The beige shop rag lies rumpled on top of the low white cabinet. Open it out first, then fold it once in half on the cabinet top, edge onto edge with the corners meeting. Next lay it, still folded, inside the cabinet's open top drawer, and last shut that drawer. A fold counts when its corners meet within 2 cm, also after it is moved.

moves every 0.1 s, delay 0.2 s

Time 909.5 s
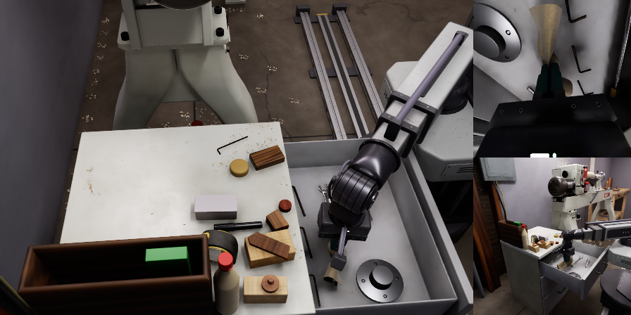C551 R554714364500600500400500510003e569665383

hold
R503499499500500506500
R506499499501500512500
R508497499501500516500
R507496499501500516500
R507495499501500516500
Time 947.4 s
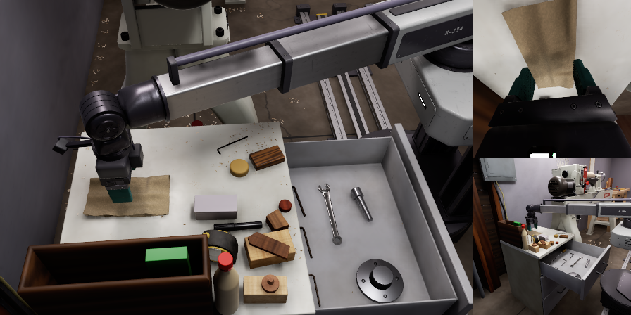C551 R444681379500600500493500600068e467632389

R502499499500492500500
R504500499500485500500
R505500499500480500500
R505500500500480500500
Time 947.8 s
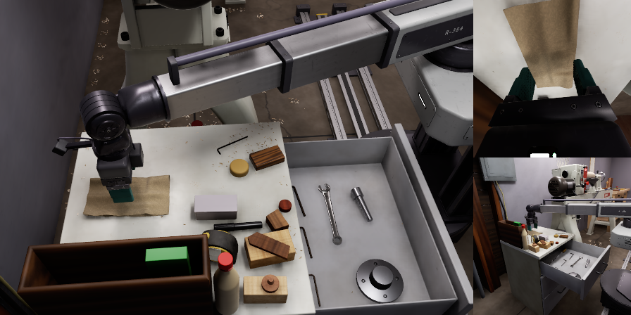C551 R445681379500600500486500599068e468632389

R506500500501480500500
R506500500501480500500
R505500500500479500500
R505500500500479500500
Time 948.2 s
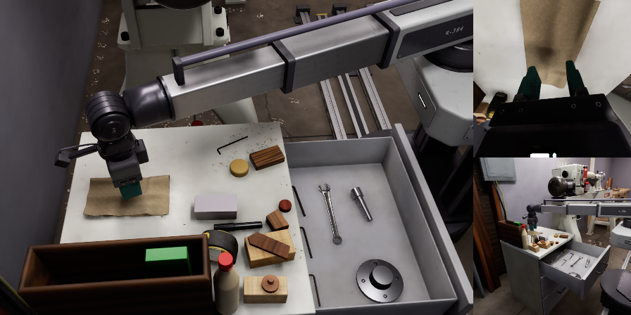C551 R447681379500600500460500591041e470632389

R505500500500480500500
R505500499500480500500
R505500500500480500500
R505500500500480500500
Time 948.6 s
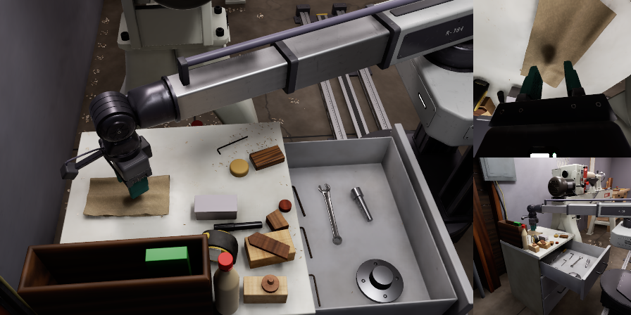C551 R449681379500600500436500577040e472632389

R506500500500479500500
R506500499500479500500
R506500499500480500500
R505500500501480500500
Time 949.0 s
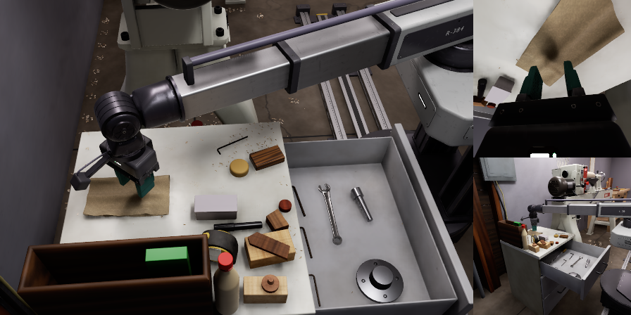C551 R451681378500600500417500555040e474632389

R505500500501480500500
R505500500500480500500
R505500499500480500500
R505500499500479500500
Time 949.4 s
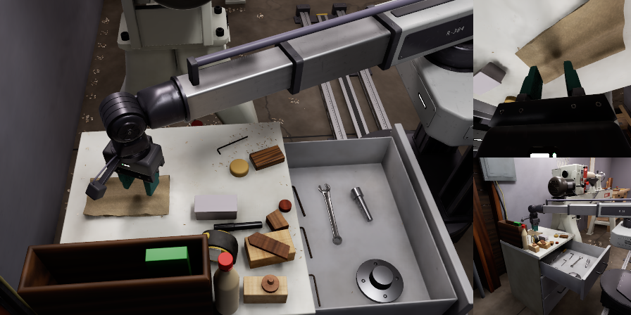C551 R453681378500600500405500530040e476632389

R506500499500479500500
R505500500500481500500
R503500500500488500500
hold
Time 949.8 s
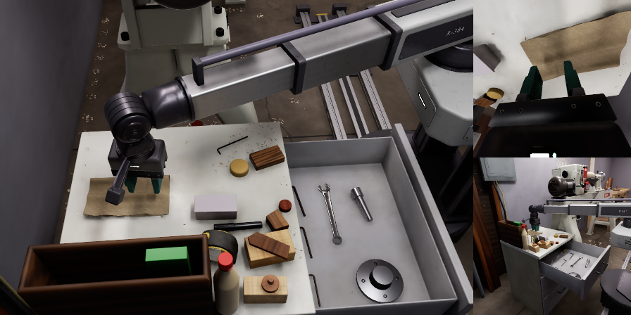C551 R455681378500600500400500502040e478632389

hold
hold
R500503500
R500509500e500509500
R500517500e500517500
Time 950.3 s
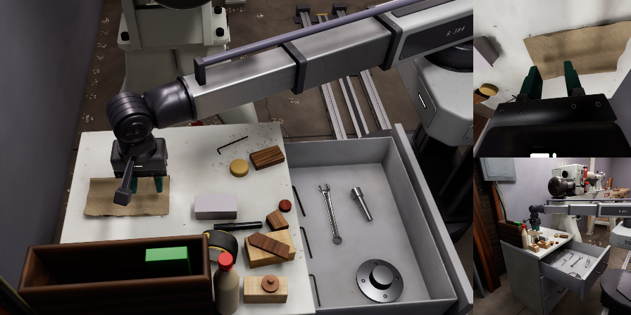C551 R456681378500600500400500495040e479632389

R500522500e500522500
R500521500e500521500
R500514500e500514500
hold
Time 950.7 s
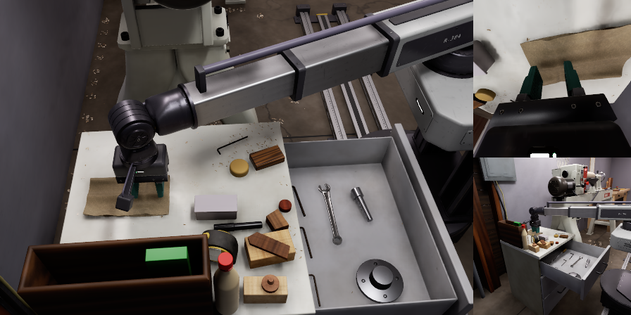C551 R456686378500600500400500495040e479638389

hold
hold
hold
hold
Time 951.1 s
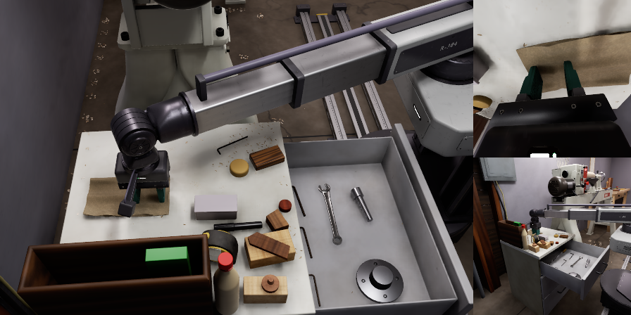C551 R456690378500600500400500495040e479641389

hold
hold
hold
hold
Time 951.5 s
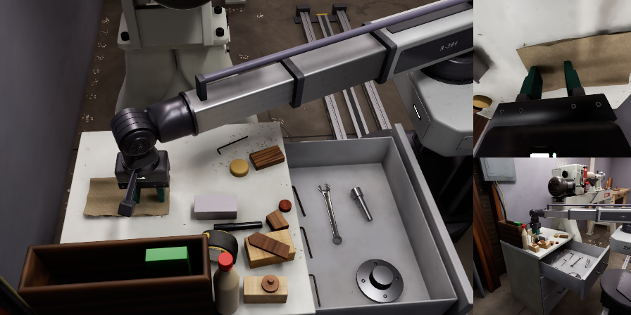C551 R456690378500600500400500495040e479641389

R500501500
R500502500
hold
hold
hold
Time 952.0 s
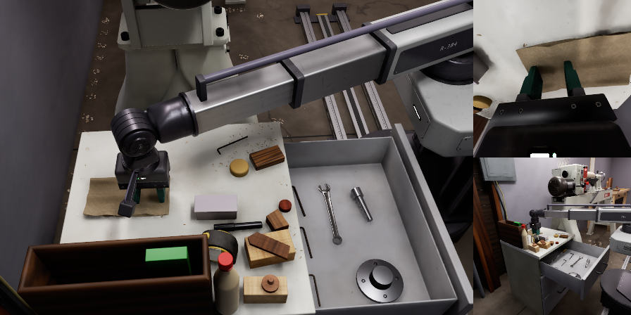C551 R456690378500600500400500495040e479641389

hold
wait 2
R500500500500500500490
R500500500500500500490
R500500500500500500490
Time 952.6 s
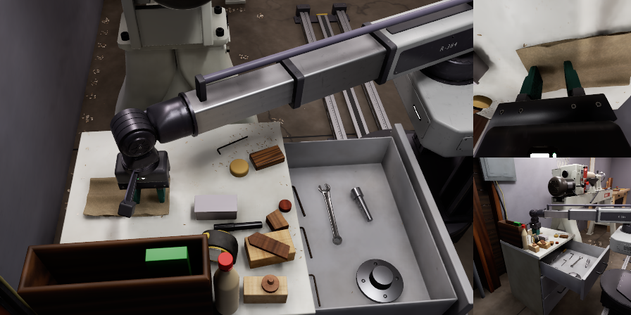C551 R456690378500600500400500495040e478642389

hold
hold
R500500500500500501490
R500500500500500501490
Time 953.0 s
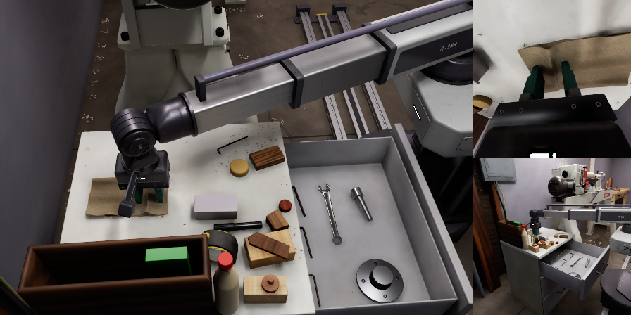C551 R456690378501600500400501495030e478642389

R499500500500500501490
R499500499500500500490
R499500499500500500494
R500500500500500500495
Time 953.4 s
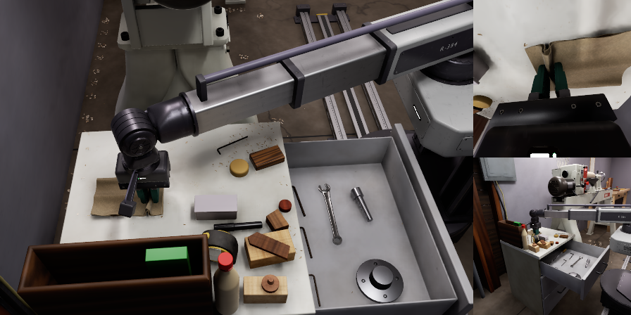C551 R456690378500600500400500495011e479642389

hold
hold
hold
R500501500500500500490
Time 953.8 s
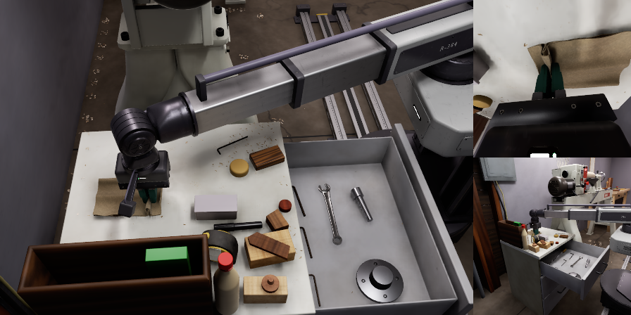C551 R456690378500600500400500495005e479641389

hold
hold
hold
hold
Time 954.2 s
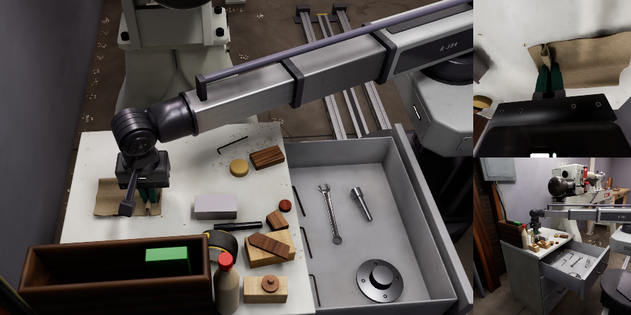C551 R456690378500600500400500495004e479642389

hold
hold
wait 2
R500499500
R500494500e501494499
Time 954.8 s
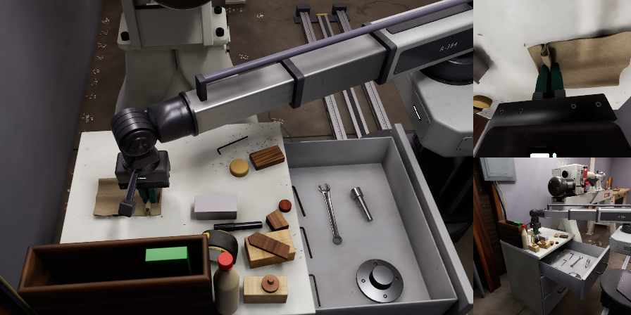C551 R456690378500600500400500495004e478642389

R500488500e501487499
R500480500e500481499
R500474500e500477499
R500469500e500475499
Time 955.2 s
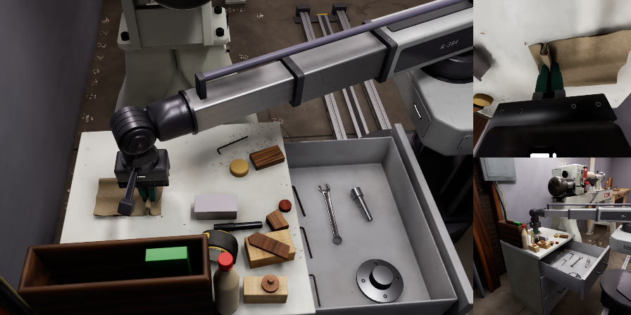C551 R456688378500600500400500495004e479639389

R500469500e500475499
R499469500e500476499
R500470500e500476500
R500469500e501476500
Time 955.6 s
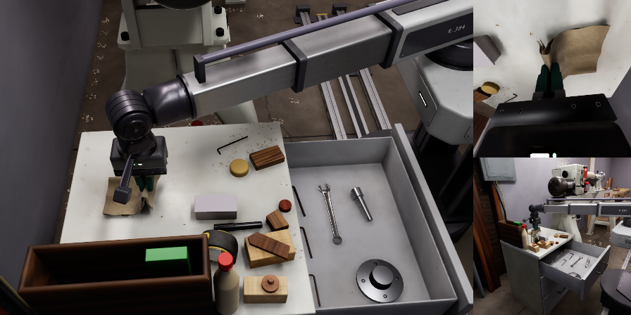C551 R456678378500600500400500495004e479630389

R500470500e501476500
R500469500e500476499
R500469500e501476500
R500469500e501476500
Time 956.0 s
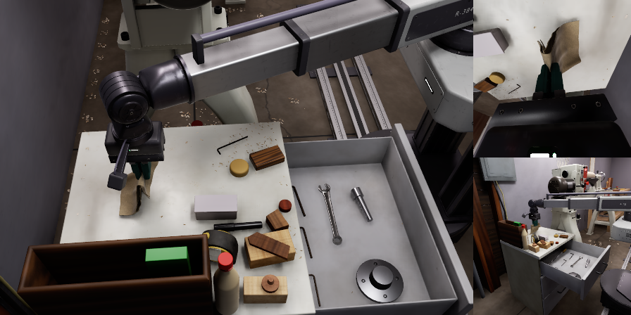C551 R456669378500600500400500495004e479620389

R500469500e500476499
R500470500e501476500
R500472500e501476500
R500477500e500478500
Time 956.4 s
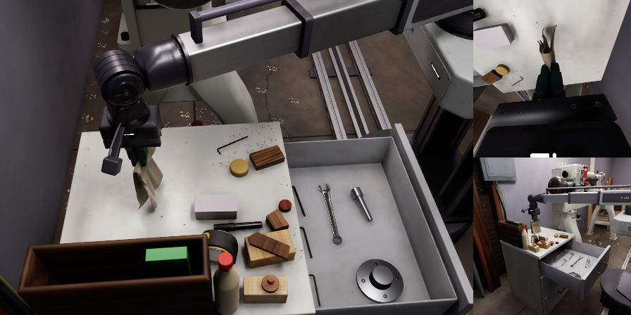C551 R456659378500600500400500495004e479610389

R500486500e501486500
hold
hold
hold
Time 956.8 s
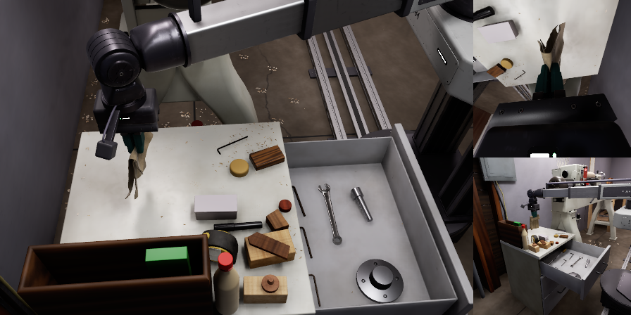C551 R456650378500600500400500495004e479601389

hold
hold
hold
hold
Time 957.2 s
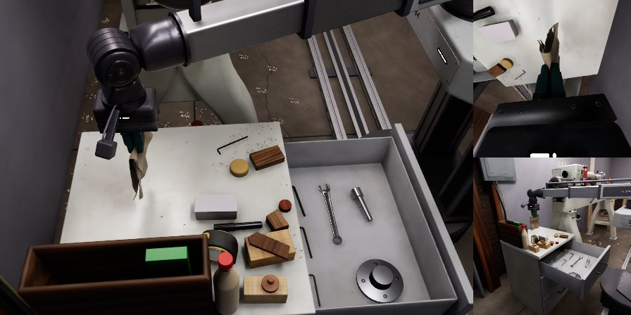C551 R456650378500600500400500495004e479601389

hold
hold
hold
hold
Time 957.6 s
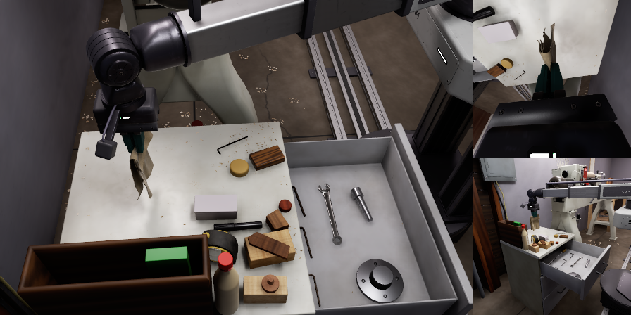C551 R456650378500600500400500495004e479601389

hold
hold
hold
hold
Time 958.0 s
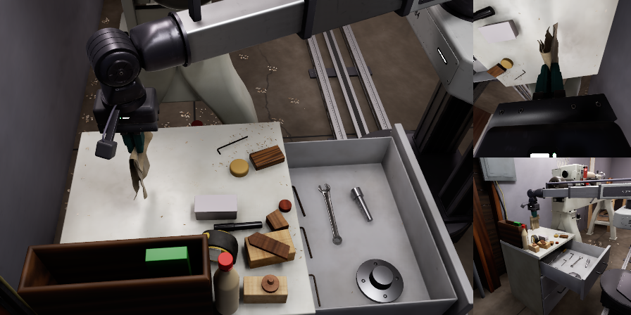C551 R456650378500600500400500495004e479601389

hold
hold
hold
hold
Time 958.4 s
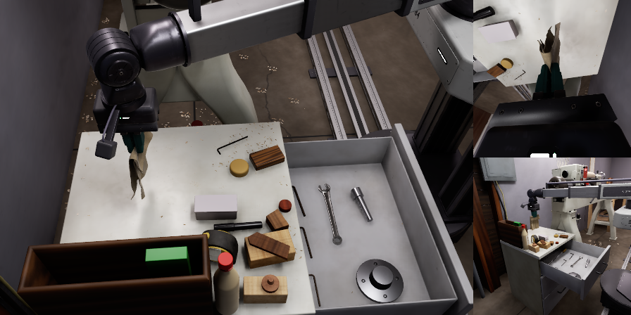C551 R456650378500600500400500495004e479601389

hold
hold
hold
hold
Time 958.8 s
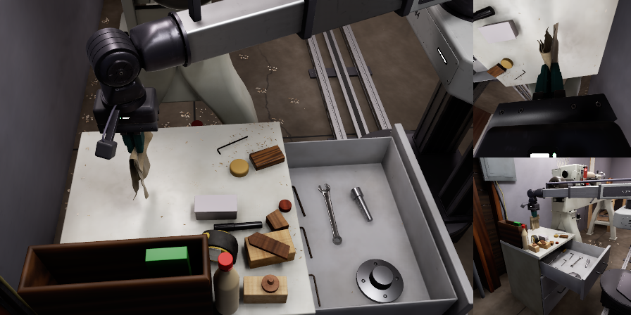C551 R456650378500600500400500495004e479601389

hold
hold
hold
hold
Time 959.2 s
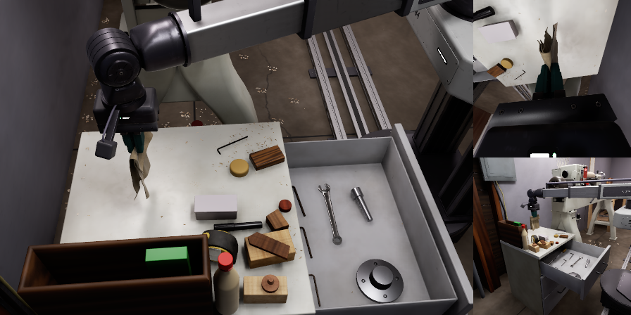C551 R456650378500600500400500495004e479601389

hold
hold
hold
hold
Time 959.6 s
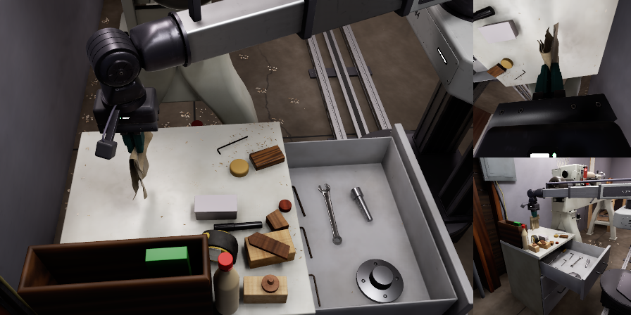C551 R456650378500600500400500495004e479601389

R522500499
R543500498500499500500
R558499498
R557499499
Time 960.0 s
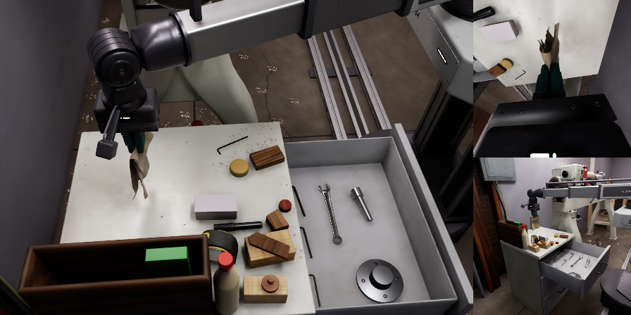C551 R458650378500600500400500495004e481601389

R557500498500500500500
R557500497
R556500496
R556500496
